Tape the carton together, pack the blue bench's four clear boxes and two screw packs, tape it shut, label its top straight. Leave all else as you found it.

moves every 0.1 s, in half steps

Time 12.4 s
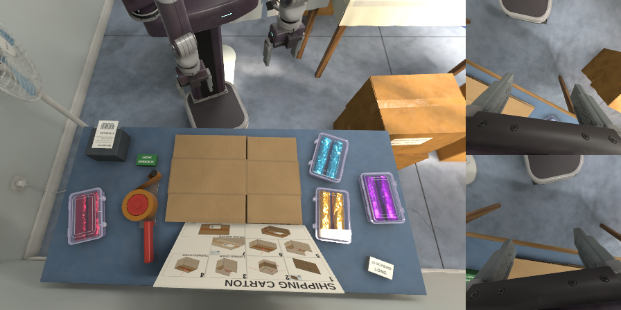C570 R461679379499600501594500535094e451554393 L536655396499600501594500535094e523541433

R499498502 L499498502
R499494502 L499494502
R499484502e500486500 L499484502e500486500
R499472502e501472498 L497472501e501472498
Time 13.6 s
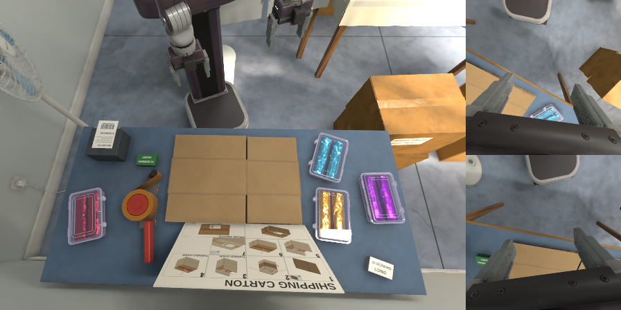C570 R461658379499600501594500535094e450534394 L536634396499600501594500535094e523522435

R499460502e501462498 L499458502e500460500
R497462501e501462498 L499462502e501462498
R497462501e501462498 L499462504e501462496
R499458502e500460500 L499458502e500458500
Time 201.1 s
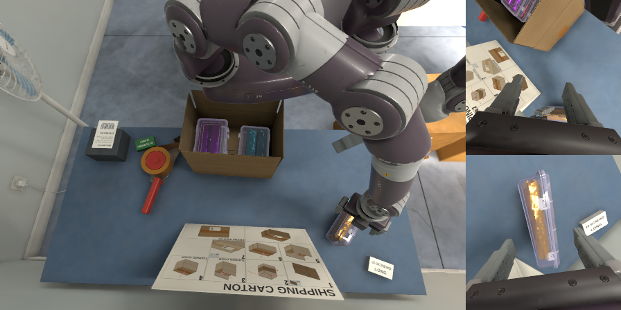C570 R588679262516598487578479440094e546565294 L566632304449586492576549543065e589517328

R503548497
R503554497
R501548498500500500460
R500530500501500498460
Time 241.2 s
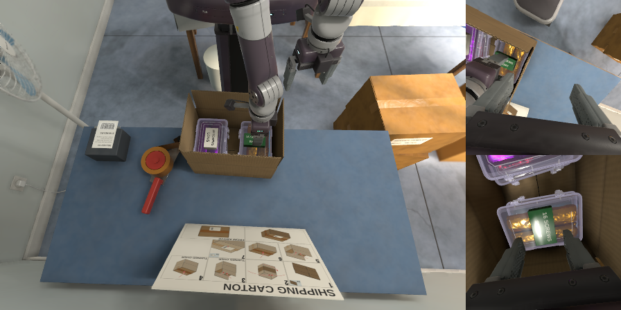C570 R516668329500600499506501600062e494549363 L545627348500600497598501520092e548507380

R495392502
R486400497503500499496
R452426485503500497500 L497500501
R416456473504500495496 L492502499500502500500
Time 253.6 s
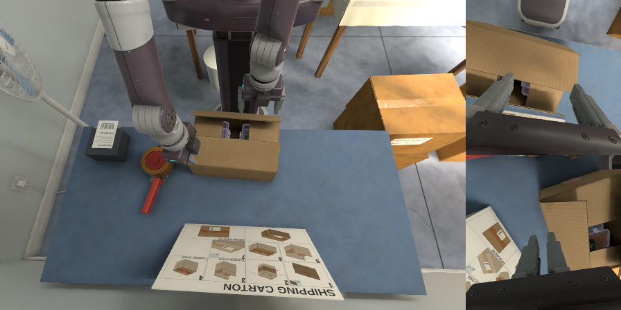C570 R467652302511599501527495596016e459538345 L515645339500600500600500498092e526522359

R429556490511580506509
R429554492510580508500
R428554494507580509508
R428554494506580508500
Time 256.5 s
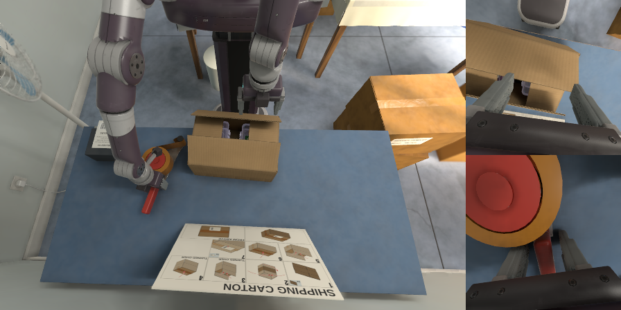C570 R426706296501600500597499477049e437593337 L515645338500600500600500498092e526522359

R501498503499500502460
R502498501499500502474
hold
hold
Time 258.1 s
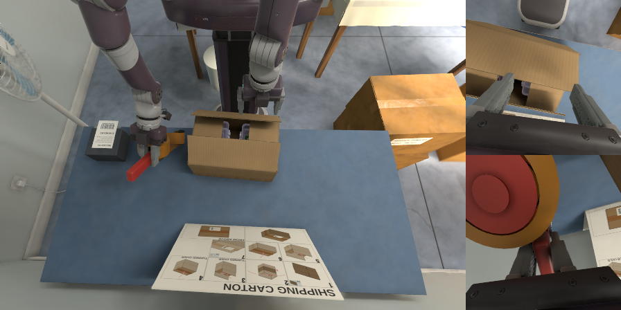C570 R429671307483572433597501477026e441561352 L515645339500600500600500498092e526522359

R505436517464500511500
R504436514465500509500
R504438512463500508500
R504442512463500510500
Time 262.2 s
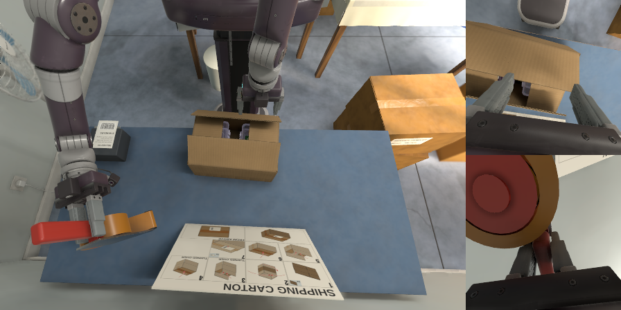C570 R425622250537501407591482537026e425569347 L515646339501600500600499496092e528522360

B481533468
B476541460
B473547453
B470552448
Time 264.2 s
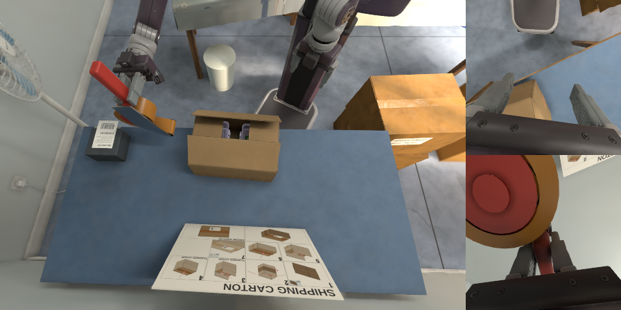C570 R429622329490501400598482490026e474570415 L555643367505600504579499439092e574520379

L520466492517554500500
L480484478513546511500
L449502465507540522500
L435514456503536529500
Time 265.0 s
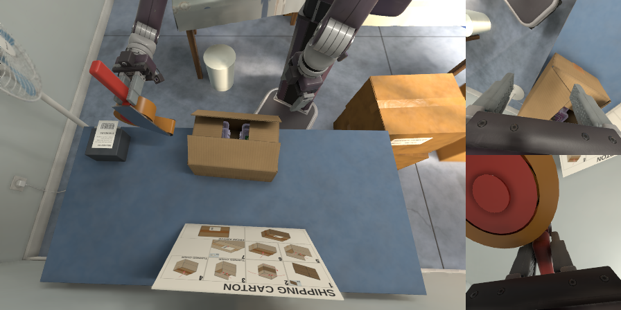C570 R429622330491501400598482491026e474571415 L536643350484598514518517403092e574528368

L418526412480532533500
L420522407476530532500
L428518409474528531500
L458510443482516521500
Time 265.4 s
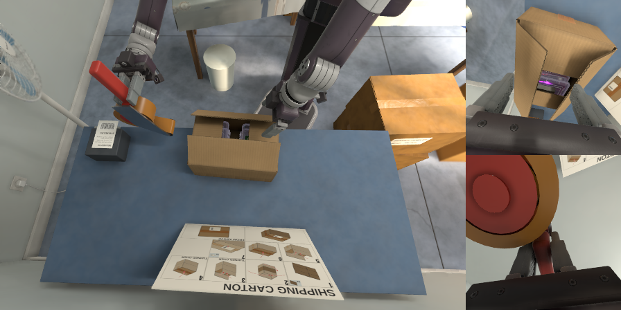C570 R429622329491501400598482491026e474571415 L518648331464593506492503400092e571542360

L488502481
hold
L504496501
hold
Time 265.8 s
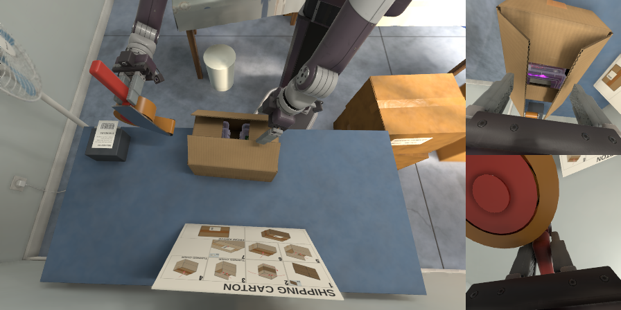C570 R429622330491501400598482491026e474571415 L516648328460592504490500400092e571544360

L504498499500500500500
R504496499
R506494500 L504498501
hold
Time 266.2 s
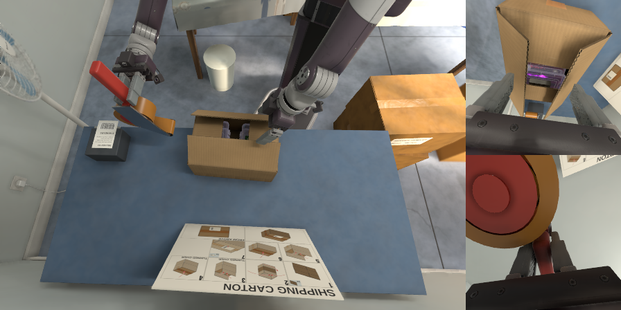C570 R429622329491501400598482491026e474571415 L516648328460592504490500400092e571544360

hold
hold
hold
R523528495500502500500 L513538498499502485500
R542558489 L523576495498502470500
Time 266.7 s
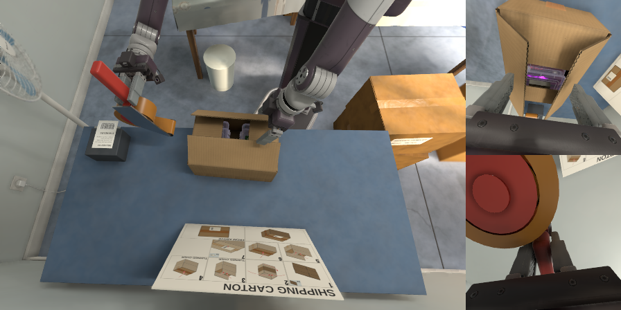C570 R431623329491501400598483491026e474572415 L517651328464593504489500401092e570546359

R546568489498502499500 L523586493497500467500
R539558490 L519578494495500471500
R531546496 L515568501498500476500
R523532500 L509556505500500483500
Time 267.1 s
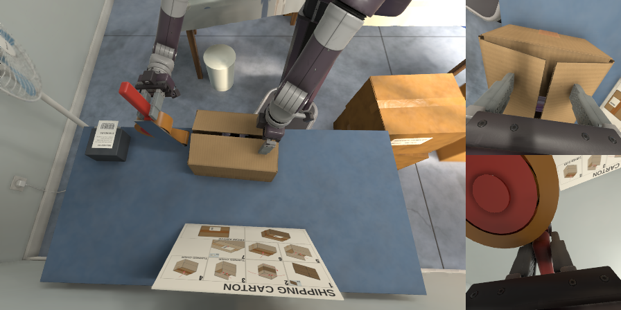C570 R438636327490500401598482490026e478582412 L520666326484599502489500401091e563558357

R523518500501500498500 L509536505499500491503
R529510497500500494500 L507522505
R531504496499500491500
R533506497499500491500
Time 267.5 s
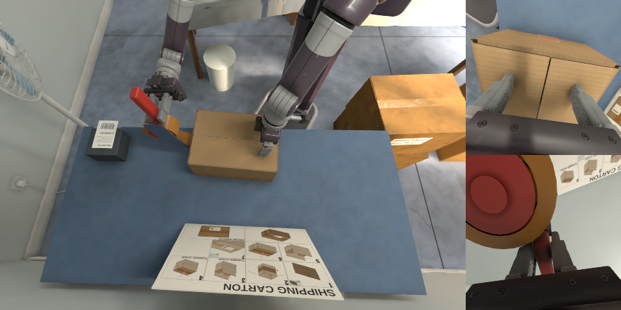C570 R443641327489500401597480490027e479584411 L520670326490599501489499401092e561562357

R523504500
R513498500
hold
hold
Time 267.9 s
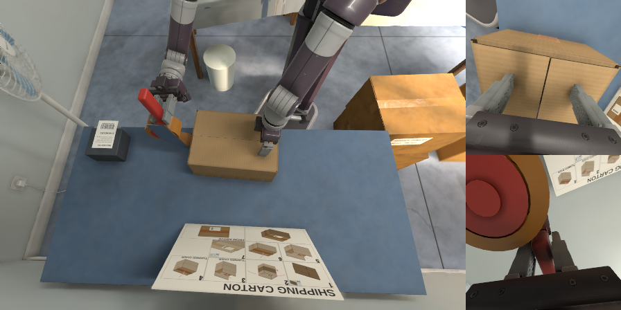C570 R445641326489500401597479489029e480584410 L520670326490599500489499401092e561562357

R506478500
R506460500
R508452501
R509454499499500497500
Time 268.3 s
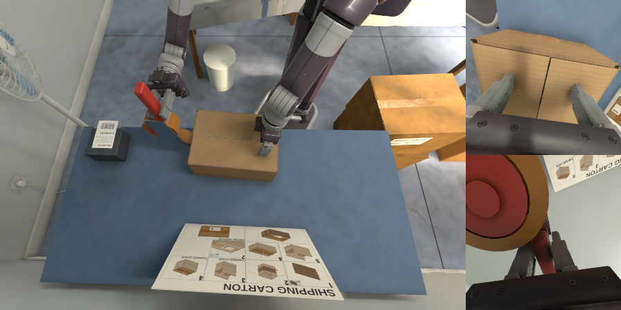C570 R445636326489500401597479489029e480577410 L520670326490599501489499401092e561562357

R513456498499500502500
R520458498501500509500
R527464497501498515500
R531470496500498517500
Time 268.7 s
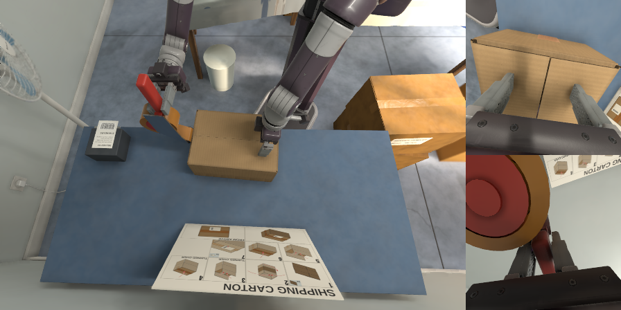C570 R449627326489500401599488489029e482569410 L520671326490599500489499401092e561562357

R535478497502500520500
R539480497501500522500
R542484496501498522500
R542484496500498517500
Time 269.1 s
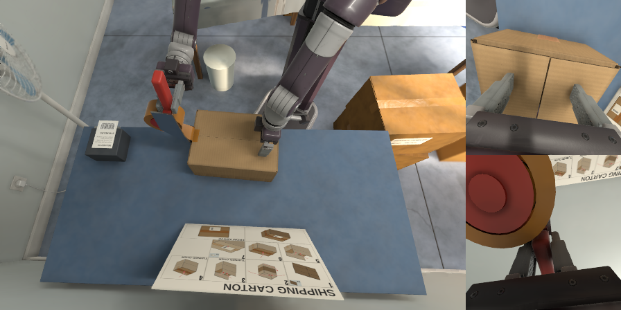C570 R456624325489500401599506489027e486564409 L520671326490599501489499401092e561562357

R542490496500500517500
R544498496501500515500
R544502494501498515500
R544504494501498515500
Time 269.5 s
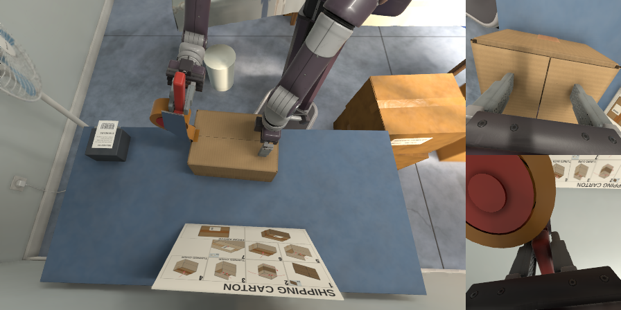C570 R464623324489500401597521489027e491562407 L520671326490599501489500401092e561562357

R546504497502498513500
R546504497502500511500
R546506497500500511500
R546510497501498509500
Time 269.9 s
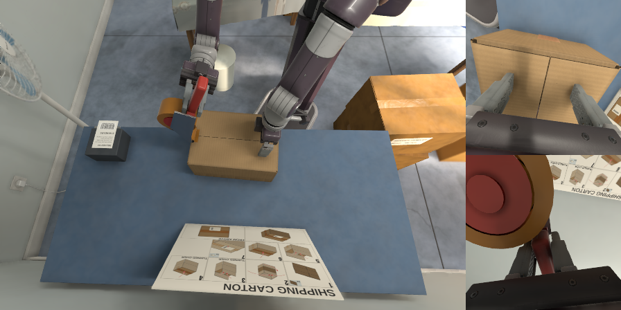C570 R473624323489499401593534489027e496561405 L520671326490599501489500401092e561563357

R550510496501498504500
R554510496501500503500
R554510496502500501500
R552510497503498499500
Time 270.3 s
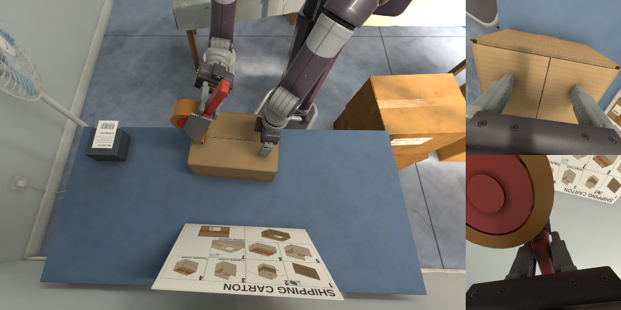C570 R483625322489499401592539489027e502561403 L521671326489599501490500401093e561563357

R534508499
R515508501501500496500
hold
hold
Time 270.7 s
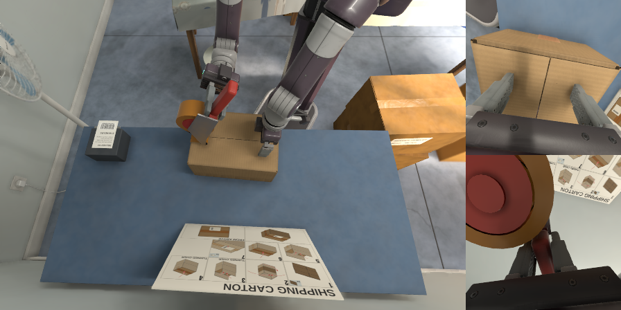C570 R486625322489499401591539490027e504561402 L521671326489599501490500401093e561563357

L506482506500498506500
L507460505502490513494
L504462495508462513500
L505486491516434508494
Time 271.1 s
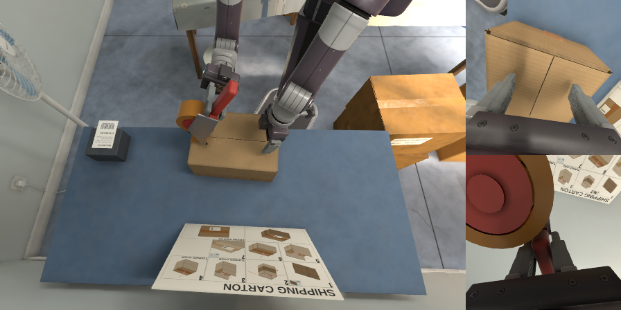C570 R486625322489499401591539490027e504561402 L521665326482598503509505401080e564557357

L503500491522418503500
L503504491523414502493
L503502491522414503500
L503502491522416503493
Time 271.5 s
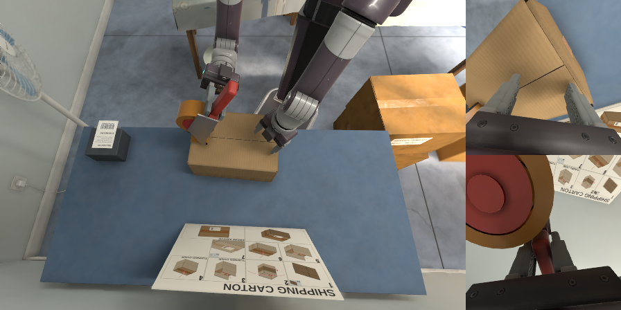C570 R486625322489499401591539490027e504561402 L522666323477597506566520427066e566558354

L504502489525416502500
L504500489527416501493
L502500488527416501500
L502502488527416501493
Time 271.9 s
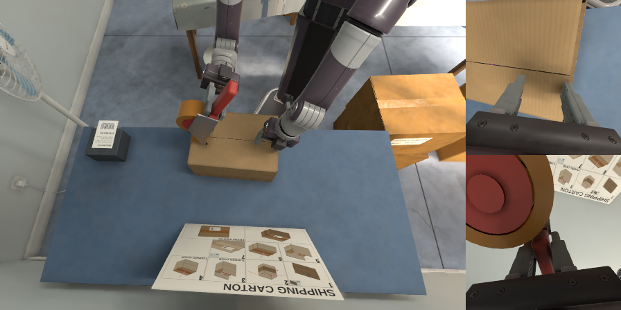C570 R486625322489499401591539490027e504561402 L522666321472596510595529485052e568560351

L502500488527416501500
L502500488529416502493
L501498485529416502500
L501498485532418500494
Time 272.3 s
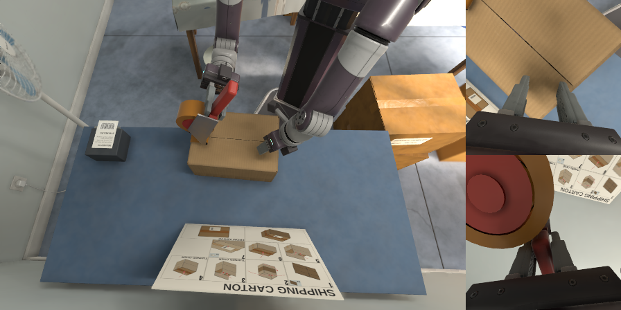C570 R486625322489499401591539490027e504561402 L522666318466593512584524549039e570561348

L500498487532418500500
L499498485534418501493
L501498485535418502500
L500496483535420502493
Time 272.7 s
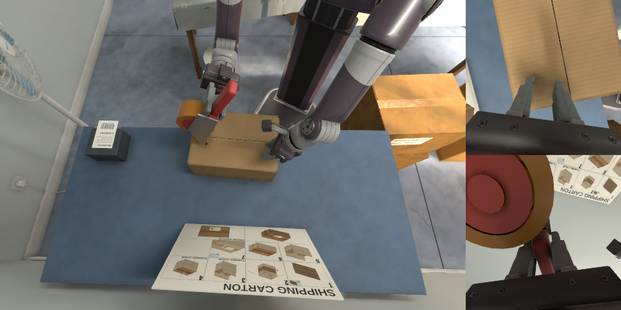C570 R486625322489499401591539490027e504561402 L522666314459590513539505592025e573563346

L501498484536420500500
L500496483538420501493
L500494483539422503500
L500494481539422503493
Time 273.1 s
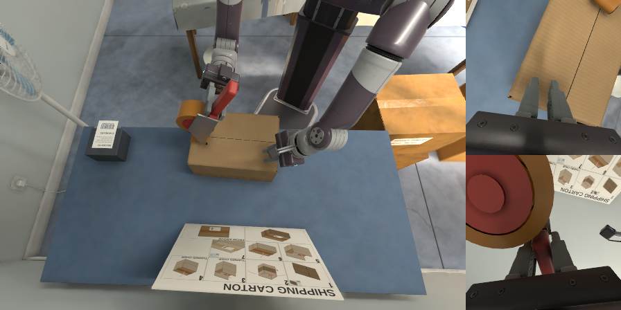C570 R486625322489499401591539490027e504561402 L521665310451586512482476595011e575565343

L499494478542422502500
L501494479544422502495
L501492479543424504500
L501494479543428504495
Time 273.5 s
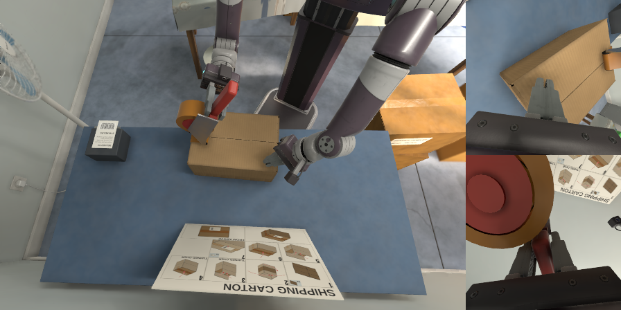C570 R486625322489499401591539490027e504561402 L521664305444582510437449558000e578567341

L500502481539440505500
L503512486530454504500
L505526493516474501500
L505532498
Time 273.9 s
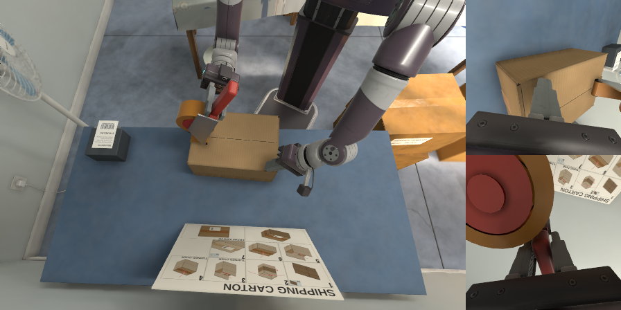C570 R486625321489499401591539490027e504561402 L522667302440579509425440529000e580572340

L504522501
hold
hold
hold
R499508502 L499506502 B499501500
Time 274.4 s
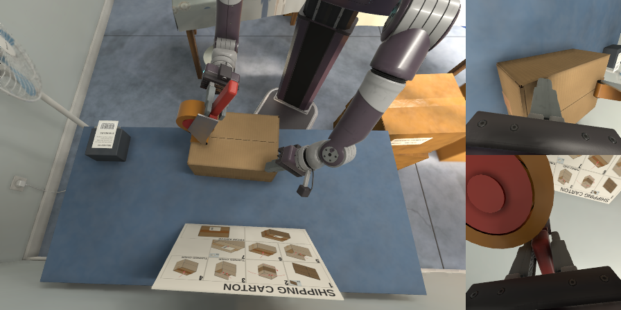C570 R486625322489499401591539490027e504561402 L522669302439579509425440528000e580575340

R494506500 L494506498 B497502500
R486506497 L487504495 B494504500
R483506494 L481504493 B492506500
R481508493 L479504493498500499500 B491507500
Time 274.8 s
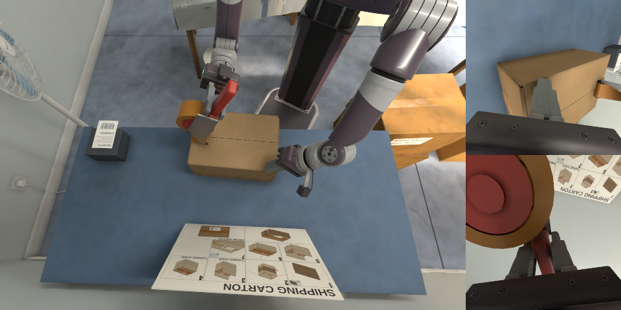C570 R486625322490499401592539490027e505561403 L522669302440579509425440528000e582577341

R483508494 L482506492 B492506500
R486506497 L487506495 B493505500
R489506500 L492504497
hold
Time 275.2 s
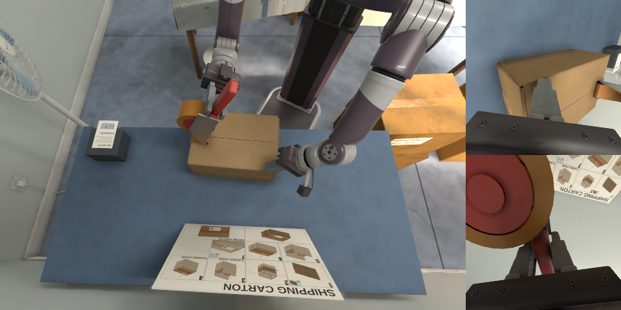C570 R486625322490499401592539490027e507562404 L522669302440579509425440528000e584580343

hold
R499508502
hold
hold
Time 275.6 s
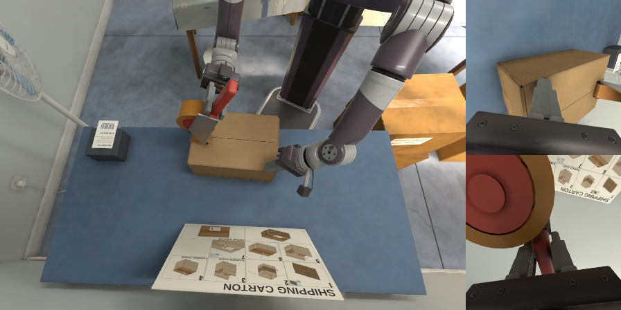C570 R486625322489499401592539490027e507562404 L522669302440579509425440528000e584580343

R500498500500500500500 L500500500500500500500
L500506500
L500512500
L500514500
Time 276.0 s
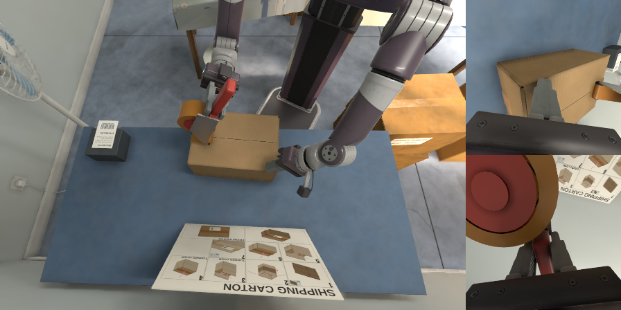C570 R486624322489499401591539490026e507562404 L522670302439579510425439527000e584581343

hold
hold
hold
Re495498490 Le500508500
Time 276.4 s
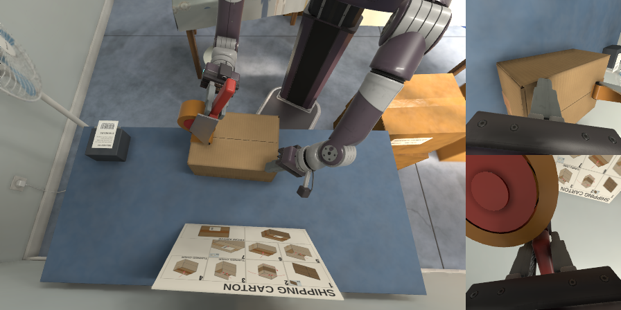C570 R486624322489499401591539490026e507562404 L522670302439579510425439527000e584582343

Re488492481 Le498508499
Re487492476 Le496506501
Re487492476 Le496506501
Re488494479
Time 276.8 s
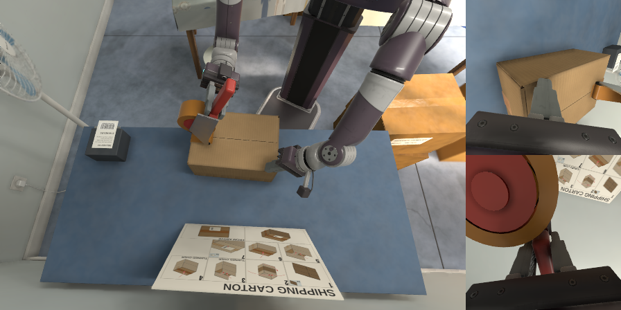C570 R486624322489499401591539490026e504560400 L522670302439579510425439527000e584582343

R522510499501500504500
R550522496503500510500
R572526495504498514500
R579526493504498514500
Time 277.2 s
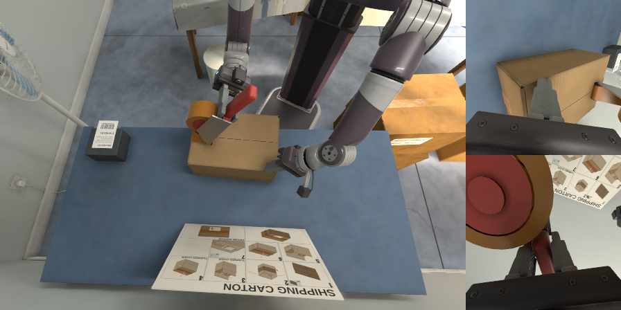C570 R496627321490499401586550491028e509561396 L522670302439579510425439527000e584582343

R579522493504500514500
R576520495502500511500
R577518493502500513500
R575518492502500513500
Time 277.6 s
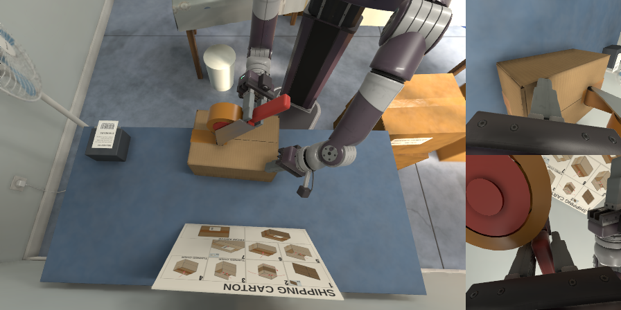C570 R512630319489499401578562491028e521563392 L522670302439579510425439527000e584582343

R575518492502498513500
R577518493504498514500
R575518492504500514500e561514483 Le500508500
R575520492502500513500
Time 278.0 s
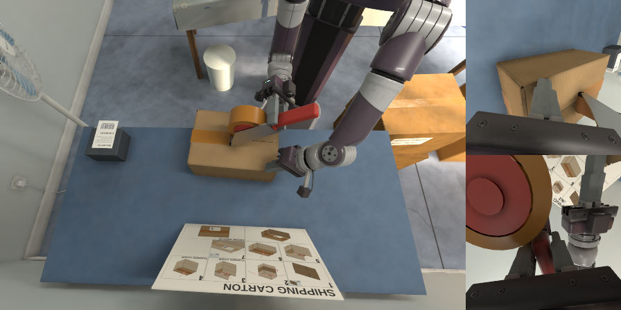C570 R528634318489500401569572492028e534566389 L522670302439579510425439527000e584582343

R572522493502498513500
R572522493502498511500
R572524493502500511500
R572524493502500511500
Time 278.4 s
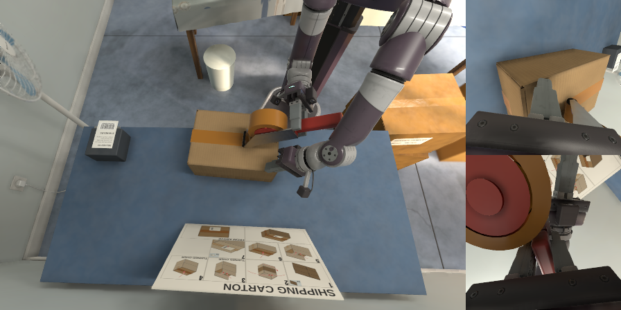C570 R543639316489500401558581494028e546571388 L522670302439579510425439527000e584582343

R570522493502498511500
R570522495502498511500
R570522495500500511500
R570522495500500511500
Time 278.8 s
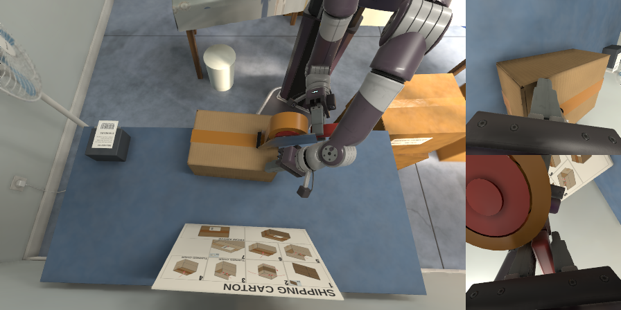C570 R558644314489500401547588495028e558577389 L522670302439579510426439527000e584582343

R566520493500498511500
R561516494501498509500
R557514494502500507500
R556514496502500507500
